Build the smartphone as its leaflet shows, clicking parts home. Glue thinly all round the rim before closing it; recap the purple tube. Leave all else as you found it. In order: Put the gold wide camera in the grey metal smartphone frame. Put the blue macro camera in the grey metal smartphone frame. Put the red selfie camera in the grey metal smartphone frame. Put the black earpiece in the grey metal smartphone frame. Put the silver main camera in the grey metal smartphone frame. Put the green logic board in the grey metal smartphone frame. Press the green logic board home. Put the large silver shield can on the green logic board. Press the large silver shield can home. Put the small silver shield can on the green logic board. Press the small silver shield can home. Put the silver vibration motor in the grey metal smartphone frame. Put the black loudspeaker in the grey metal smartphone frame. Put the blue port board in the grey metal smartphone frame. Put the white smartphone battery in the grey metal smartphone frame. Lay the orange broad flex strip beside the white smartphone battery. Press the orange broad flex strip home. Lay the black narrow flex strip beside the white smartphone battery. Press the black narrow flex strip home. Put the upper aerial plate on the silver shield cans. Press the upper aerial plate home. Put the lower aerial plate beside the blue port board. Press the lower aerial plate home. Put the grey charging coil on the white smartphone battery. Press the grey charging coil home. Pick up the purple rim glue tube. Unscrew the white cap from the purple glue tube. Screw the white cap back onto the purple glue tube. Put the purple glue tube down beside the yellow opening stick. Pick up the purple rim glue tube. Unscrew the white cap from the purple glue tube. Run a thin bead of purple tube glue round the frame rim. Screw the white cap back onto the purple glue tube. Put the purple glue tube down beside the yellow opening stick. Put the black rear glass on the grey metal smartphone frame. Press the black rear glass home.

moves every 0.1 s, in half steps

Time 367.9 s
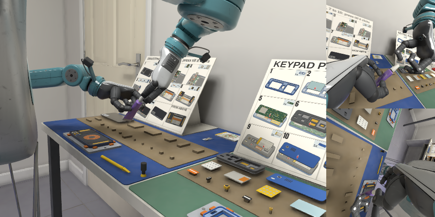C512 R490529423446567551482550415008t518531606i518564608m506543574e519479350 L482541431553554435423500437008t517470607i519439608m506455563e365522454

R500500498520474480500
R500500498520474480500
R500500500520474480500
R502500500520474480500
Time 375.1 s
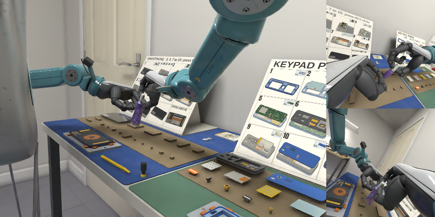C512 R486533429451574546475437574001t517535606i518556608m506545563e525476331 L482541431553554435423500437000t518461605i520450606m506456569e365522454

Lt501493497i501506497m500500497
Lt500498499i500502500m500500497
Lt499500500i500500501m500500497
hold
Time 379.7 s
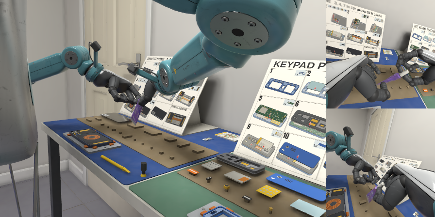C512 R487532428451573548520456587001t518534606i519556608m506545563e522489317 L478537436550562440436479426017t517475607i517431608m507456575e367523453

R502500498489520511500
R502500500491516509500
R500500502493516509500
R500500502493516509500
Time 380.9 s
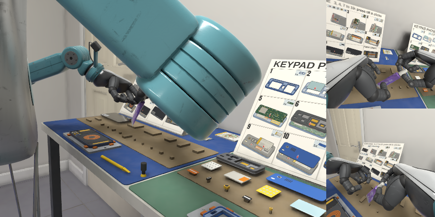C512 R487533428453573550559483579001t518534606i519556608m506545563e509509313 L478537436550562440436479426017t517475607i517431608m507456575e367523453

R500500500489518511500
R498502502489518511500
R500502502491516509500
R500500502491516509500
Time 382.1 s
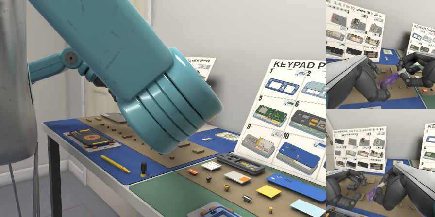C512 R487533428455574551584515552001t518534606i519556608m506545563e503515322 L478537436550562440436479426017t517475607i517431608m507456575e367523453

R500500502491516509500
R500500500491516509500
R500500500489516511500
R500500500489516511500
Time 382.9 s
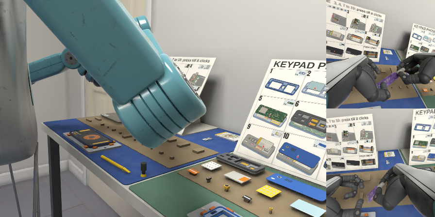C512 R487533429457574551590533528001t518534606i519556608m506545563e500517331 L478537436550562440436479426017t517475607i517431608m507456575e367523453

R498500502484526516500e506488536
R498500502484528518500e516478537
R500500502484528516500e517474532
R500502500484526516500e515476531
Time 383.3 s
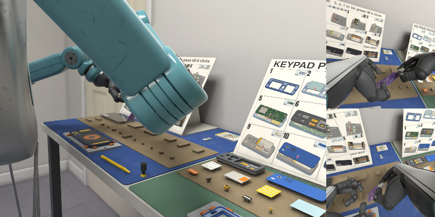C512 R487534429458575551589546506001t518534607i519556608m506545563e502513337 L478537436550562440436480426017t517475607i517431608m507456575e367523453

R498500500486524516500e515476529
R498500500487522513500e515478527
R500498502487520511500e513476525
R500500502489518511500e512474521
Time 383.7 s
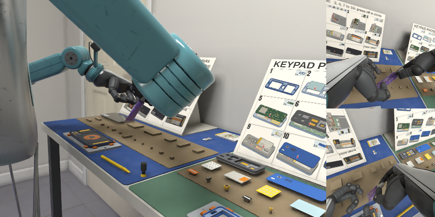C512 R487534429459576550583554486001t518534607i519556608m506545563e505509343 L478537436550562440436479426017t517475607i517431608m507456575e367523453

R498500502491514511500e514476517
R498500500495508507500
hold
hold
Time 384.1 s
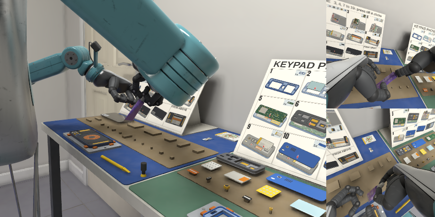C512 R486534429459576550579557478001t518534607i519556608m506545563e506506345 L478537436550562440436479426017t517475607i517431608m507456575e367523453

R500500500500500500500
hold
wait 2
L506506499496514496500
Rt500508496 L512512499491524493500
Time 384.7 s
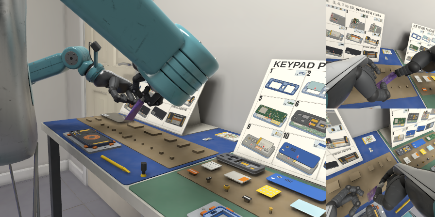C512 R486534429459576550579557478001t518534607i519556608m506545563e506506345 L478537435549561437433479428017t517475607i517431608m507456575e367522455

L514512499491522493500
L514510495493516495500
L511510491
L509512489
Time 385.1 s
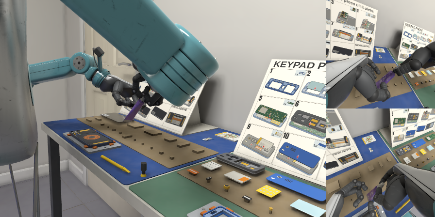C512 R486534429459576550579557478001t518534607i519556608m506545563e506506345 L481540434543556429424479438017t517475607i517431608m507456575e369520458

L508512485
L508512485
hold
L502502498
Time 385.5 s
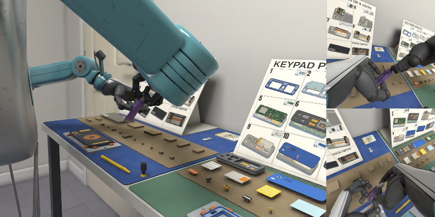C512 R486534429459576550579557478001t518534607i519556608m506545563e506506345 L482542432543556429424479438017t517475607i517431608m507456575e371522456

L500500500
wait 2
Lt500495500i500505500
hold
Li500505500
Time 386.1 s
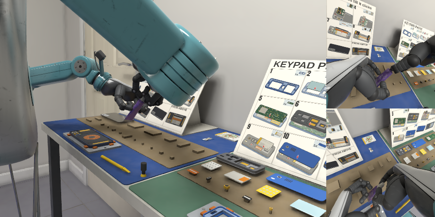C512 R486534429459576550579557478001t518534607i519556608m506545563e506506345 L482542432543556429424479438011t517472607i517435608m507456575e371522456

Li501505500
Li500505500
Lt500503499i500501499
Lt500500498i500502498m500500499
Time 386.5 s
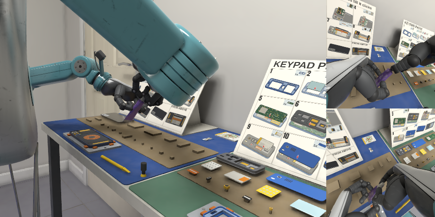C512 R486534429459576550579557478001t518534607i519556608m506545563e506506345 L482542432543556429424479438011t517473606i518437608m507456575e371522456

Lt501497498i501503498m500500497
Lt501495499i501504498
Lt500496499m500500497
Lt500495499i501506498m500500497
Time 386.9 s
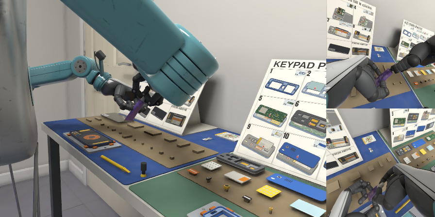C512 R487534429459576550579557478001t518534607i519556608m506545563e506506345 L482542432543556429424479438009t518470606i518438607m507456571e371522456

Lm500500497
Lt500496498i501507497m500500497
hold
Lm500500497
Rt500506497i501493496
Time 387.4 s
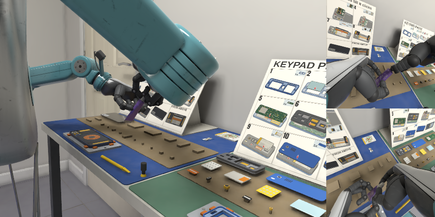C512 R487534429459576550579557478001t518534607i519556608m506545563e506506345 L482542432543556429424479438009t517470607i518438608m507456567e371522456

Rt500502499i500498499 Lm500500497
Rt500499500i500501500
Rt500498500 Lm500499497
Rt500497501i500502500
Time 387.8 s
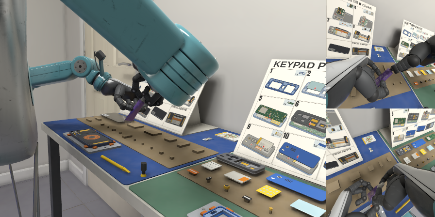C512 R486534429459576550579557478003t517533607i519558608m506545563e506506345 L482542432543556429424479438009t517470607i518438608m507455563e371522456

Rt500497500i500502500
Rt500497500i500504500
Rt500499500
hold
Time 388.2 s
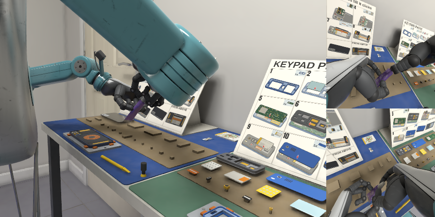C512 R486534429459576550579557478008t517530607i519561608m506545563e506506345 L482542432543556429424479438009t518470607i518438608m507455563e371522456

Rt500501500i499502500m500499504
Rm500499507
Rm500498507
Rm500500506
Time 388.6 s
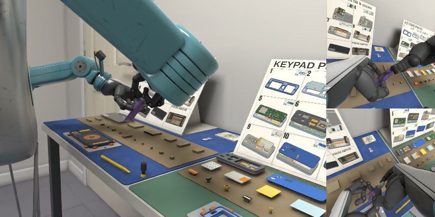C512 R486534429459576550579557478007t517531607i518563608m506543570e506506345 L482542432543556429424479438009t518470607i518438608m507455563e371522456

Rm500500504
hold
Rm500500502
R502496498
R511482493e517480494
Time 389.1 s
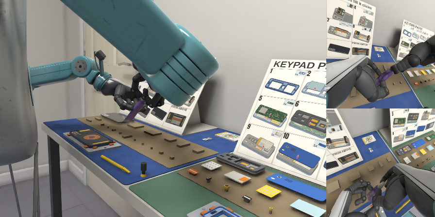C512 R487533429459576550579557478007t517531607i518563608m506543574e506506345 L482542432543556429424479438009t518470607i518438608m507455563e371522456

R519466486498500498500e533460492
R510462481491502495500e533452507
R494470481483504492500e523454524
R485480488483504492500e509462531
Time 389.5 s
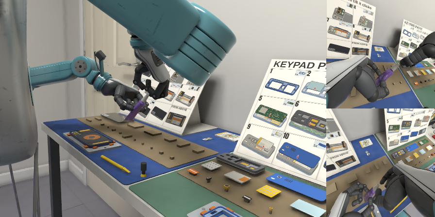C512 R488527425462580546581553474007t517531607i518563608m506543574e512497347 L482542431543556429424479438009t518470607i518438608m507455563e371522456

R485490492485502492500e503472528
Re502484516
R498500498
hold
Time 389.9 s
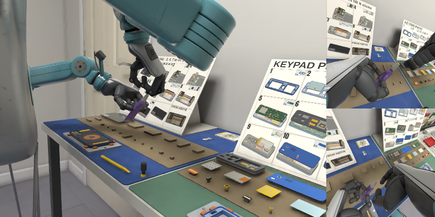C512 R487526424466585541582548470007t517531607i518563608m506543574e513493350 L482542432543556429424479438009t518470607i518438608m507455563e371522456

hold
L496498498505500487500t500492495i502510495m500500501
Re504490502 L494498497512500477500t501486493i503515492
L494498497515500474500t501486492i503516491
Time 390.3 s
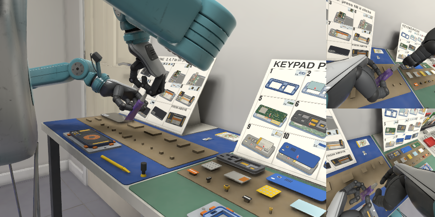C512 R487526424466585541582548470007t517531607i518563608m506543574e513492350 L482542431547555431423487437009t518470606i519438608m507455563e368522454

L496498496514500476500t501485492i502517491
L496500498508500485500m500500499
hold
hold
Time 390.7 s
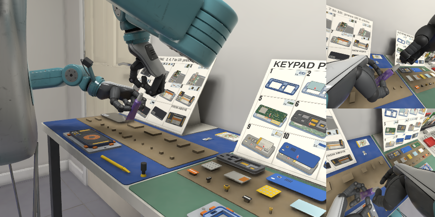C512 R487526424466585541582548470007t517531607i518563608m506543574e513492350 L481541431553554435422500437008t518469606i519438609m507455563e364523452

hold
hold
hold
hold
R500508500505506508500e507498487
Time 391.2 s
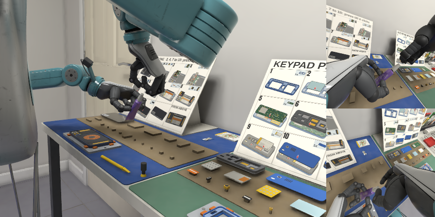C512 R486526424466584542582548470007t517531607i518563608m506543574e513492350 L481541431553554435422500437008t518469606i519438609m507455563e364523452

R498518500510510515500e512498477
R496526502509510513500e506506479
R493528507505506510500
R491524511
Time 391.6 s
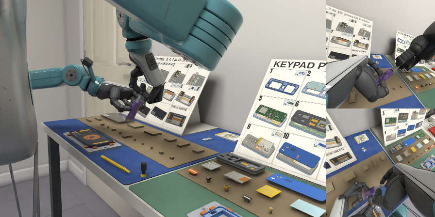C512 R485531425461579548576557467007t517531607i518563608m506543574e514493347 L481541431553554435422500437008t518469606i519438609m507455563e364523452

R489520511
R493512507
hold
Li502518489
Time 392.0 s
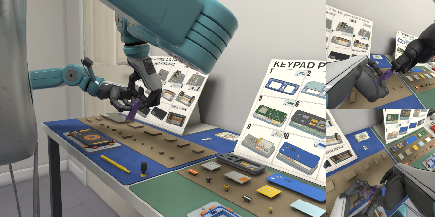C512 R484533427461579548576557468007t517531607i518563608m506543574e513494348 L481541431553554435422500437008t518469606i519438609m507455563e364523452

hold
hold
Rt500505500i501495500
hold
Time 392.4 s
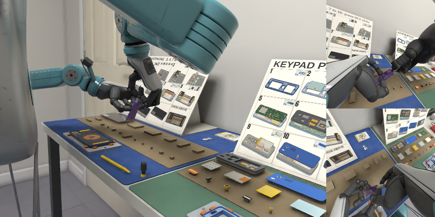C512 R484533427461579548576557468004t517533607i518561608m506543574e513494348 L481541431553554435422500437008t518469606i520438609m507455563e364523452

Ri501495500
Rt500498500i500495500
Rt500497499i500499499
Rt500501498i500498498
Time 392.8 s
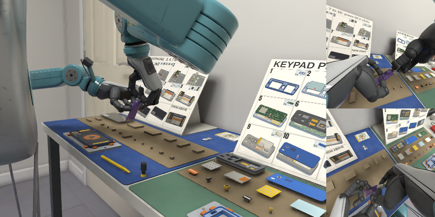C512 R484533427461579548576557468003t517532607i518557608m506543574e513494348 L481541431553554435422500437008t518469606i520438609m507455563e364523452

Rt501505497i501496497m500500497
Rt501507497i501494497
Rm500500497 L500500500t501486493
Rt500506498i501493497m500500497
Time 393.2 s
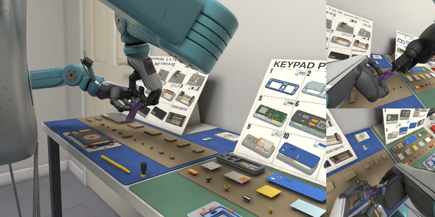C512 R484533427461579548576557468001t518534606i519557607m507543571e513494348 L481541431553554435422500437008t518469607i520438609m507455563e364523452

Rm500500497
Rm500500497
Rm500500497
R500500500502498498500
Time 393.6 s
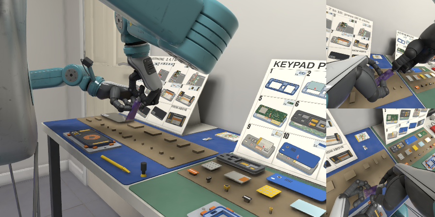C512 R484533427461579548576557468001t518534606i519556608m507543567e513494348 L481541431553554435422500437008t518469607i520438609m507455563e364523452

R500500500509486491500i502493496m500500497
R500500502516470482500
R502500502525450469500
R502500502532434458500m500501498
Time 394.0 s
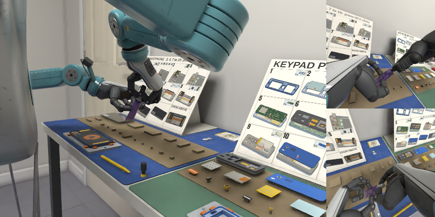C512 R485533427462579548589545497001t518534606i520556608m507543564e515493344 L481541431553554435422500437008t519470607i520438609m507455563e364523452

R502500500536428456500
R500500500536426456500
R500500502535426454500 Lt501484491i501516490
R498500502536428456500e509500433
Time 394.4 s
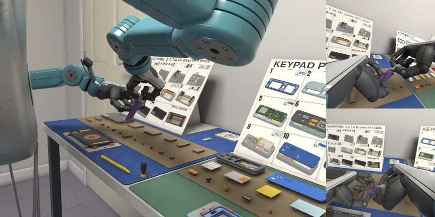C512 R485533427462579548585509553000t518535606i520555607m507544563e520491331 L481541431553554435422500437008t519470608i520440608m507455563e364523452

R498500502529440465500e483544429
R500502500521456474500t500507497i500494497m500501500e469564437
R506502499520466478500e477542452
R504502500518466480500i500497500
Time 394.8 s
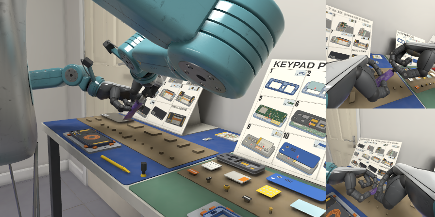C512 R484533427462579548562483577000t518539604i520551605m507545563e517499319 L481541431553554435422500437008t519470608i520439608m507455563e364523452

R504500500518466480500t500504498e499500474
R502500500518466480500t500504498i500496499e496504478
R502502500513476487500t500505498
Ri501496498
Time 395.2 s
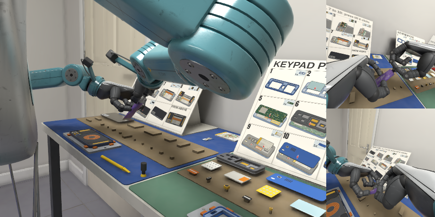C512 R484532427461578548543469585000t518539605i520550606m507545563e517498315 L481541431553554435422500437008t519470608i520439608m507455563e364523452

Rt500506498
Ri501495498
hold
hold
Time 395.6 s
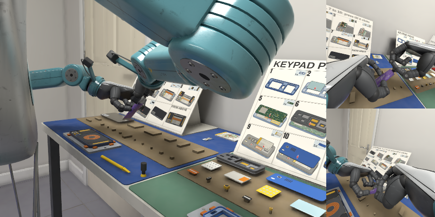C512 R485532427461578548543469585000t518539605i520550606m507545563e517498314 L481542431553554435423500437008t519470608i520439608m507455563e364523452

Rt500506497
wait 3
Rt500501499i500501500m500499504 Lt501483490i501515491
Rt500495501i499509501m500498507
Rt499492501i498513501m500499507
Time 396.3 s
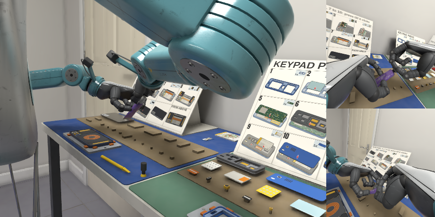C512 R485532427461578548543469585000t519538606i520552607m507544567e517498314 L481542431553554435423500437008t520470608i522439609m507455563e364523452

Rt499492501m500500506
Rt498493501m500500505
R500500502
hold
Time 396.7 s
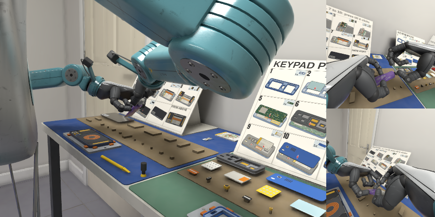C512 R485533427461578548543469585009t518529607i518563608m507543573e517498315 L481541431553554435422500437008t519470608i523439609m507455563e364523452

Rt499499500
hold
hold
Rt500501500
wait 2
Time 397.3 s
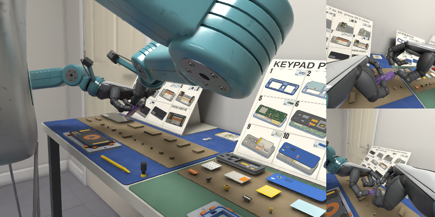C512 R485533428461578548543469585009t518529607i518563608m507543574e517498315 L481541431553554435422500437008t518470608i523439609m507455563e364523452

Rt500501499
hold
Rt499501499 Lt503484490i498516490
Rt499501500
hold
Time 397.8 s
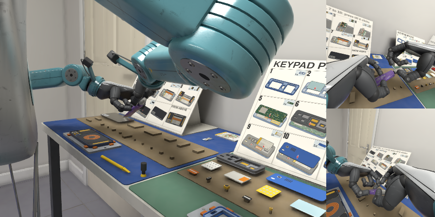C512 R485533428461578548543469585007t517531606i518563608m507543574e517498315 L481541431553554435422500437008t520470608i521439609m507455563e364523452

hold
R497492494t501500500e497504494
R497484490e497504488
R502482484e496502482
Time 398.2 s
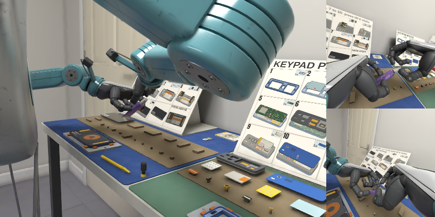C512 R484531427461578548543469585007t517531606i518563608m507543574e517499314 L481541431553554435422500437008t520470607i520439609m507455563e364523452

R510482481e498500476
R512482479e498496476
R510484481e498496480 L500500500498498500500
R507490489496506502500 L500502500490496497500
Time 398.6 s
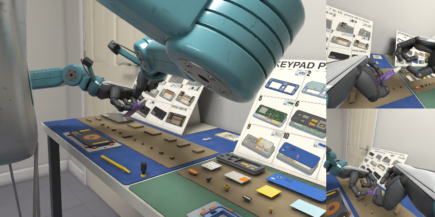C512 R487527422461578548543469585007t518531606i518563608m507543574e516498309 L481541431553554435423500437008t520470607i520439609m507455563e364523452

R502496498493512507500 L500504502481494494500
R500500500491520513500 L498504502477494492500
R500500500490526515500 L498504502475492491500
R500500500486528518500 L498502500475492491500
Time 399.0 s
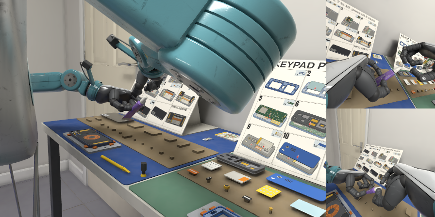C512 R487527422461578549556478580007t518531606i518563608m507543574e514501309 L481542431559540430425494434008t520470607i520439609m507455563e362524450

R500500502486528518500 L498504500477494492500
R502500502486530518500
R500500500486530520500 L500502502496498498500
R500498500484530520500
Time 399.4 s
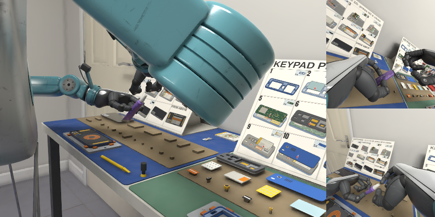C512 R487527422461578549574495568007t518531606i518563608m507543574e512505314 L481542431562531428427490432008t520470607i520439609m507455563e361523450

R500500500484530518500e500502534
R500498502486530518500
R500500500486530518500
R500500500484530518500
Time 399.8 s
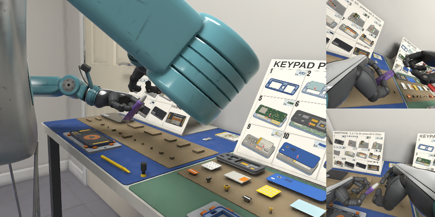C512 R487527422461578549586512550007t518531606i518563608m507543574e511506321 L481542431563531428427490432008t520470607i520439609m507455563e361523450

R500498502484530518500
R500498502486530518500
R500500500486530518500
R502500500486528520500
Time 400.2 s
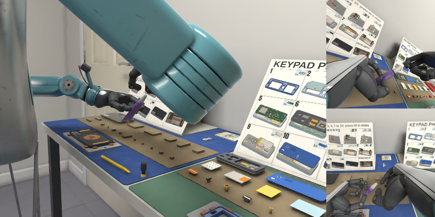C512 R487527422461578549592528528007t518531606i518563608m507543574e509508329 L481542431563531428427490432008t520470607i520439609m507455563e361523450

R500500500484528520500e500492536
R500500502484530518500e508482537
R500500502486530518500e512476535
R502500500486530518500e511476531
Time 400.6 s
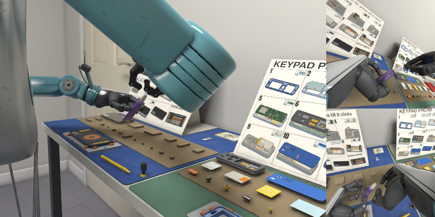C512 R487527422461578549590543504007t518531606i518563608m507543574e510505336 L481542431563531428427490432008t520470607i520439609m507455563e361523450

R500498500484530518500e509476531
R500500500486528518500e509476527
R500500500488524515500e510476521 L500500500
R502500500489518513500
